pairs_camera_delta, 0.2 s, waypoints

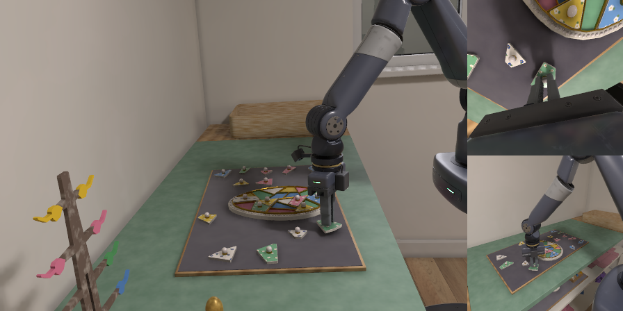R 215 143 1026, 8 96 28, 54 -28 80, 11. Base. Camera 484, -8 -96 -28

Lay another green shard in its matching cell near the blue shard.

position x=-2 y=-26 z=+12 rotation rx=-0.6 ry=-7.7 rz=-2.3 grip=-11 | base forward=+0 left=+0 turn_left=+0.0
